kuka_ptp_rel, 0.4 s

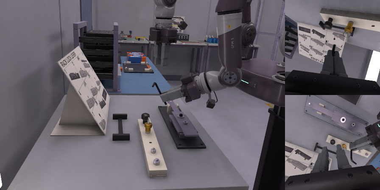R joints -22 17 16 95 0 51 -12, 428 -42 259, -1 0 -100, -56 83 0, 24. L joints -14 15 57 118 -12 -73 10, 425 56 157, 80 -40 -45, 35 92 -19, 6. Torso joints 800. Base. Camera 603 834 419, -12 -94 -31, -99 11 5

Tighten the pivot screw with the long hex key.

L: PTP_REL {A1 4.19, A2 3.89, A3 6.45, A4 -5.92, A5 -14.66, A6 -13.23, A7 -9.19}
L: GRIP(0.0)
